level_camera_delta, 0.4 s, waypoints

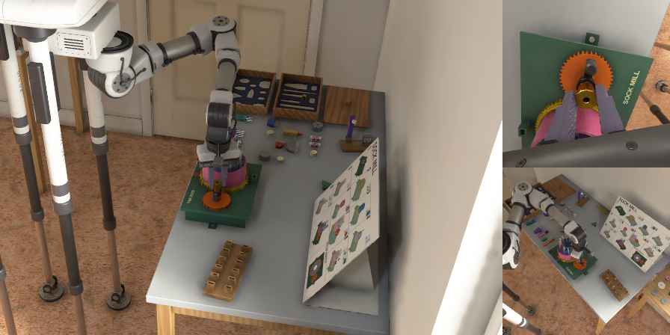R -36 1148 1480, 0 100 0, -96 0 -26, 24. Base. Camera 1272, 3 59 80, 100 -5 0

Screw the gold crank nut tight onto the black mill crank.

R499499501500493500515 B500500500
